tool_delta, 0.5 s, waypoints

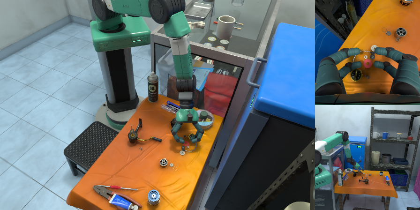R 128 754 498, 3 77 -64, -100 0 -5, 29, tips 18 -23 131, 18 23 130, -18 22 131, -18 -22 131. Camera 792, 0 72 69, 100 0 0

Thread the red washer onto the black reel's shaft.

R484500521500500500501t500500500i500500500m500501500r500500500
